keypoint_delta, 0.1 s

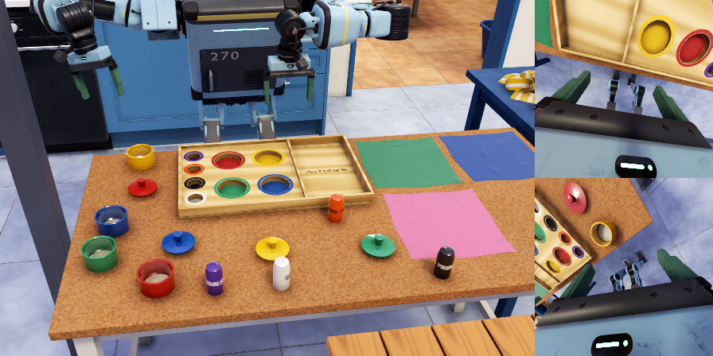R -457 640 1350, 21 97 -11, -93 24 29, 110. L 60 668 1374, 0 100 0, -99 0 -14, 110. Base. Camera 838, 0 57 82, 100 0 0

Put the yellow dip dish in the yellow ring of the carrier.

R499521493509495507510502504 L500500500
